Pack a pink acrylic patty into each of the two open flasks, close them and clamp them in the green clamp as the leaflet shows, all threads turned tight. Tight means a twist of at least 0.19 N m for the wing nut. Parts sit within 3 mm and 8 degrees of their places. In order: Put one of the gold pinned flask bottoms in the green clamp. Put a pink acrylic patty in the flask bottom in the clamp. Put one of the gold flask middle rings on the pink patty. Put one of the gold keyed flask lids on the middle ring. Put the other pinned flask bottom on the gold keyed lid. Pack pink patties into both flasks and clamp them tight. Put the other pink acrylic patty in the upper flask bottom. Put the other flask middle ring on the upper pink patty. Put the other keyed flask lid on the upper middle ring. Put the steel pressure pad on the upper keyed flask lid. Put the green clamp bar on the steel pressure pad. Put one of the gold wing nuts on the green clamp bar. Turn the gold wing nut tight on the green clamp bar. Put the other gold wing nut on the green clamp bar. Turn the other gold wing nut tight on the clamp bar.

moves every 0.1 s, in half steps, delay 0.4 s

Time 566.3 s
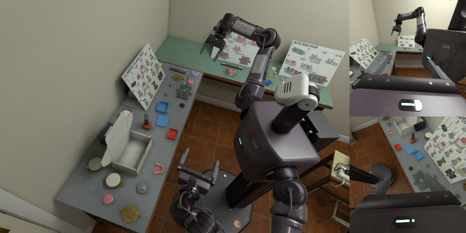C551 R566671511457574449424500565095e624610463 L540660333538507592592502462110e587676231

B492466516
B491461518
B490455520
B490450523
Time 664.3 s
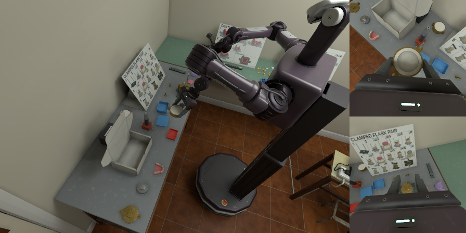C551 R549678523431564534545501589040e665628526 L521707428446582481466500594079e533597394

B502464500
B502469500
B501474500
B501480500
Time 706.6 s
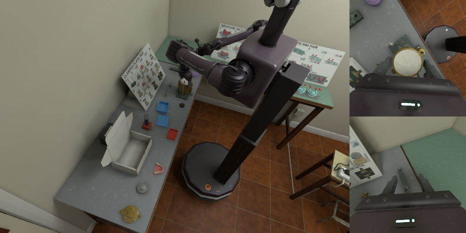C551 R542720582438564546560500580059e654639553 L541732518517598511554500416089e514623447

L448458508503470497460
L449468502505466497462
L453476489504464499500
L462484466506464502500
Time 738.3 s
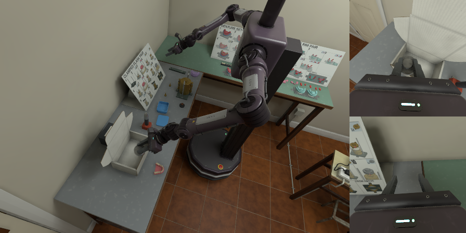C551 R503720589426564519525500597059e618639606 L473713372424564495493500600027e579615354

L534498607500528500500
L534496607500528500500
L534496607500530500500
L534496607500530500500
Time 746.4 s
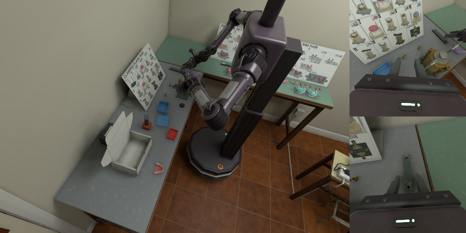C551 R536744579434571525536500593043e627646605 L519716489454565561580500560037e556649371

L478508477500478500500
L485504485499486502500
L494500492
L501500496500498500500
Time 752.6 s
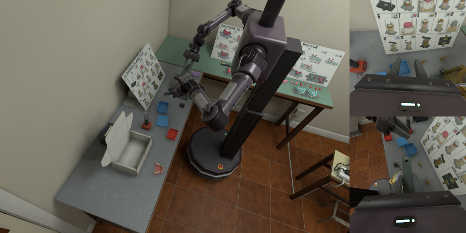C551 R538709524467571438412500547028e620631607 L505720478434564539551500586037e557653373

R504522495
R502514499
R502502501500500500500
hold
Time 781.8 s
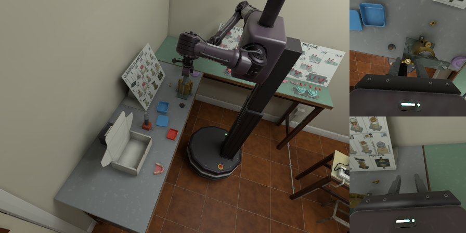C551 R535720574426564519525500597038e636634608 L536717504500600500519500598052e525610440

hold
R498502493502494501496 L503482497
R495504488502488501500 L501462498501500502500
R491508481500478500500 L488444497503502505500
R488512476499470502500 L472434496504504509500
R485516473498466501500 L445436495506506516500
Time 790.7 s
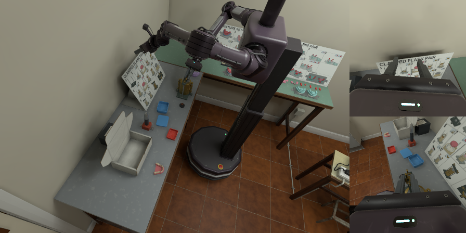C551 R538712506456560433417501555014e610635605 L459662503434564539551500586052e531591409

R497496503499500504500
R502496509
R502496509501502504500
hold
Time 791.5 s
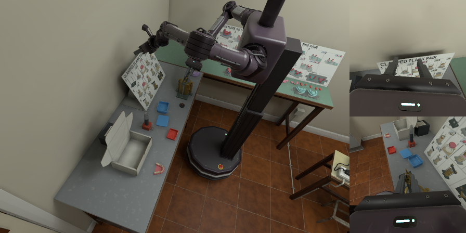C551 R538712508455559433417499556014e612635605 L459663502434564539551500586052e531591409

R500500494
R498500491
R497500489
R494500486
R491500481
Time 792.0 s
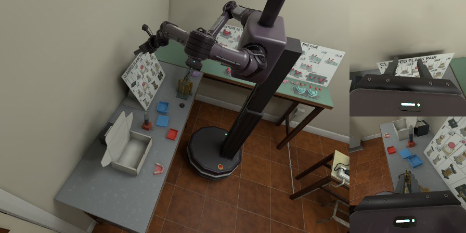C551 R538712508455559433417500555014e612635605 L459662502434564539551500586052e531591409

R490500478499500502500
R499500496500500500500
R501500496
hold
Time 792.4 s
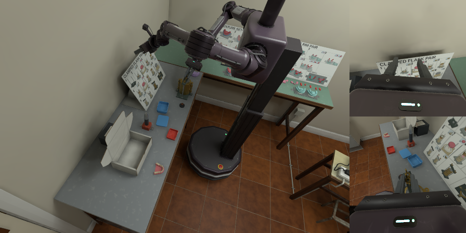C551 R538712507455559433417500556014e611635605 L460662503434564539551500586052e531591409

hold
hold
hold
R502500492498500501500
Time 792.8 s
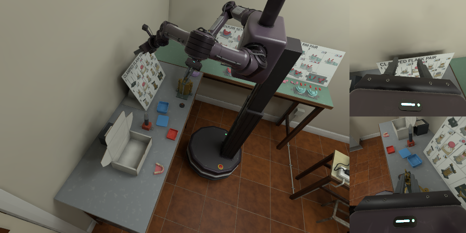C551 R538712507455560434417500556014e611635605 L459663502434565539551500586052e531592409

R502502492
R502504492
R500504494
hold
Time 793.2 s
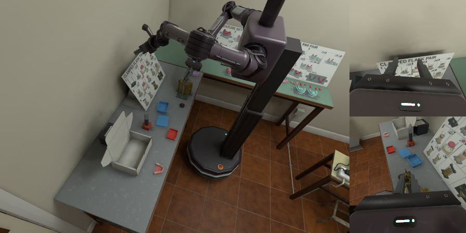C551 R538712507455560434417500556014e611635605 L459662503434564539551500586052e531591409

R500502494
R500504494
hold
R500502494
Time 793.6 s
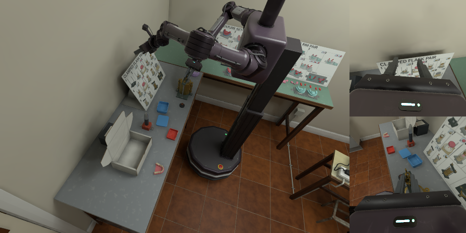C551 R538713507455559433417500556014e612635605 L459662503434564539551500586052e531591409

R500504494
hold
hold
R500504494
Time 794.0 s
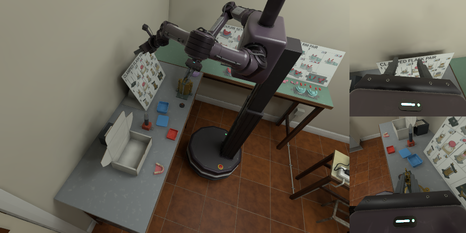C551 R538713507455559433417500556014e612635605 L459662503434564539551500586052e531591409

hold
hold
R500502494
R500504494
hold
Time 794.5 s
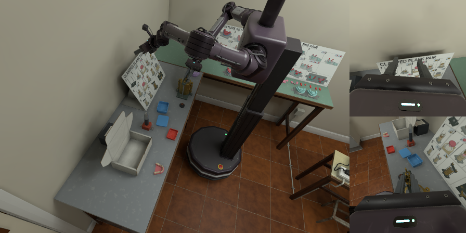C551 R538714507455559433417500556014e611636605 L459662503434564539551500586052e531591409

R500504494
R500504494
hold
R500504494
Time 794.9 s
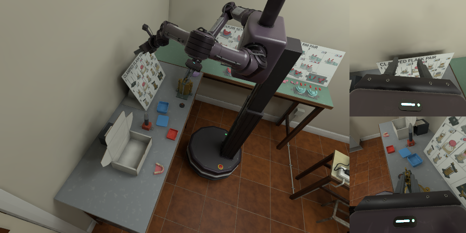C551 R538714507455559433417500556014e611636605 L459662503434564539551500586052e531591409

hold
R500504494
hold
R500504494
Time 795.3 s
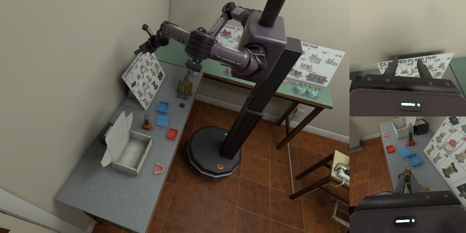C551 R538715507455559433417500556014e611636605 L459662503434564539551500586052e531591409

hold
R500502494
R500502494
R500504494
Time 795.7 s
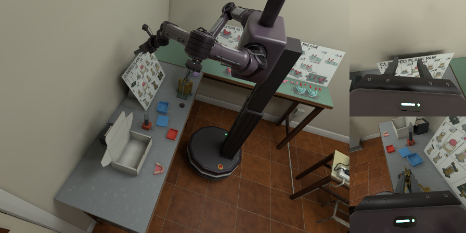C551 R538715507455559433417500556014e611636605 L459662503434564539551500586052e531591409

hold
R500504494
R501504496
R501506496
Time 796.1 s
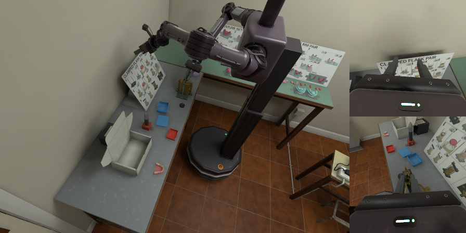C551 R538716507455559433417500556014e611637604 L459662503434564539551500586052e531591409

R503506497502498501500
R502506499
R502508499
hold
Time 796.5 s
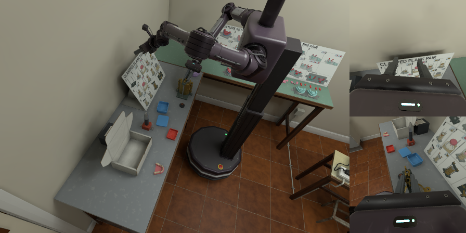C551 R538716507455558433417500556014e611637604 L459662503434564539551500586052e531591409

hold
R504506501
hold
R504508499
R504506501
hold
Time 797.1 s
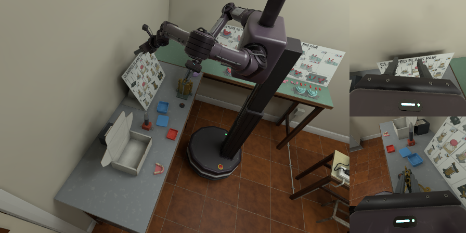C551 R538716507455558432417499555014e611637604 L459662502434564539551500586052e531591409

R506508500
R504506499
hold
R502508499
hold
R502506501
R501506502
hold
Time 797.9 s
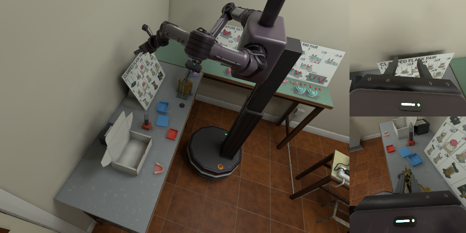C551 R538716507455558432417499555014e611637604 L459662502434564539551500586052e531591409

R503508503
R505506506
hold
R506508502
R508508500
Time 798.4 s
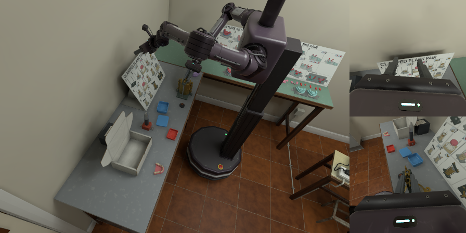C551 R538716507455558432416499555014e611637604 L459662502434564539551500586052e531591409

hold
R507506498
R507508496
R508508494
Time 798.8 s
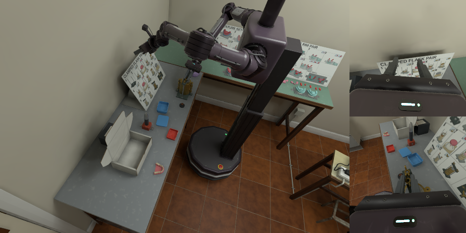C551 R538716507455558433417499555014e612637605 L459662502434564539551500586052e531591409

hold
R507506491
R505506489
R503506488
R503506490
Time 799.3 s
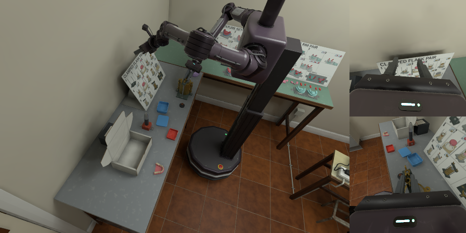C551 R538716507454558433417499556014e611637604 L459662503434564539551500586052e531591409

hold
R501506490
R498506491
R498506493
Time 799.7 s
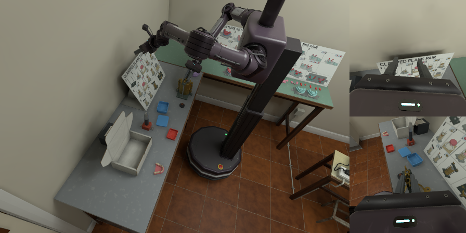C551 R538716507454559433417499556014e611637604 L459662503434564539551500586052e531591409

R497504495
R499504496
R501504498500500500500
R502506501500498500500
R504506501
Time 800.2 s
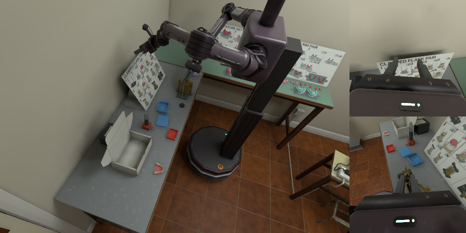C551 R538716507455559433417500555014e611637604 L459662503434564539551500586052e531591409

hold
R503506503
hold
R505506504
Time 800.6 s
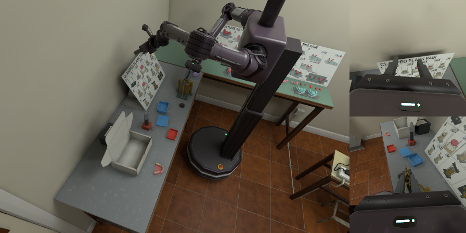C551 R538716507456558432416500554014e611637604 L459662502434564539551500586052e531591409

R507508506
hold
R509508507
R510508507
R511508505
R510508501
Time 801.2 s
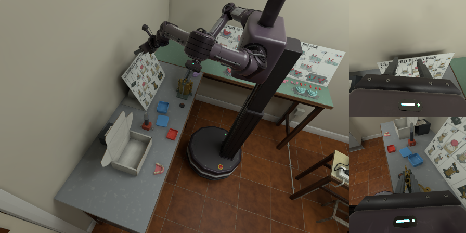C551 R538716507455558432416499554014e612637605 L459662502434564539551500586052e531591409

R513508499
R513510498
R516508496
R517508492501498496500
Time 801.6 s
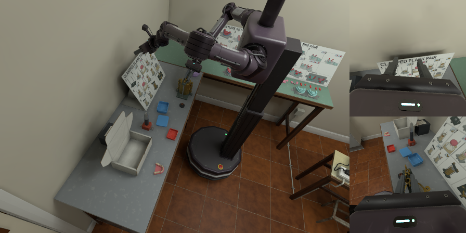C551 R539716508455558432416499554014e612637605 L459662502434564539551500586052e531591409

R517508490
R520508489
R521508485
R519508485
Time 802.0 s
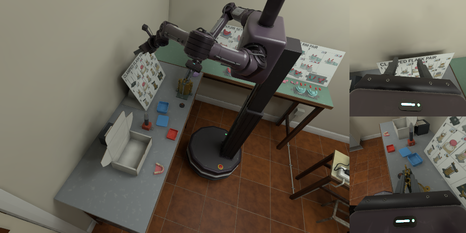C551 R539716508454558432417498555014e613637605 L459663502434564539551500586052e531591409

R517508486499498496500
R513508489499502496500
R508508494499504496500
R505508497501506496500
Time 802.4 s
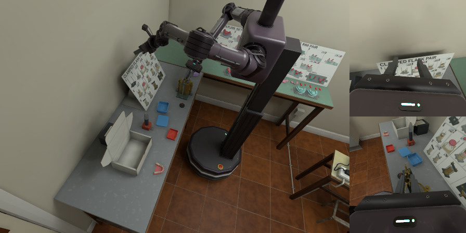C551 R539716508453558433417498556014e613637605 L459663503434565539551500586052e531591409

R502508499501506498500
R502508501501504498500
R501508502
R501508504
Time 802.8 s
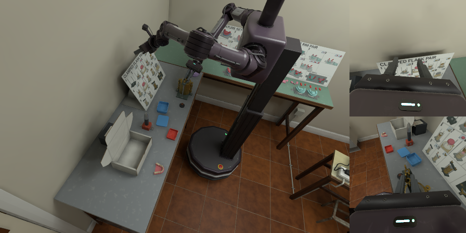C551 R539716508451558435419499559014e613638605 L459662502434564539551500586052e532591409

hold
hold
R501508502
R500508500
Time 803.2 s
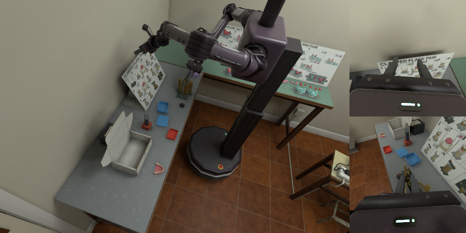C551 R538716508450558436421499561014e613638605 L459662502434564539551500586052e532591409

hold
R498506499
R499508498
R497508497
R497506497
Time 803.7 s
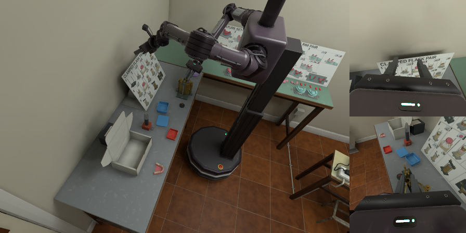C551 R538716508450558436421499561014e613638605 L459662502434564539551500586052e531591409

hold
hold
R496508499
R496506499
